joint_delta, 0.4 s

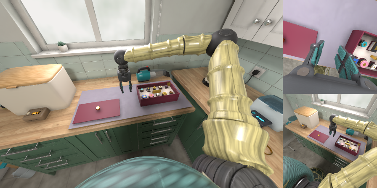R joints 118 40 66 112 -72 -78 -107, 677 -114 141, 0 -1 -100, -13 -99 1, 45. Torso joints 638. Base. Head -20 42. Camera 129 -30 583, 70 -26 -67, -35 -94 0

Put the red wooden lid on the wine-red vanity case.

R489404521478517522570500 B500500500
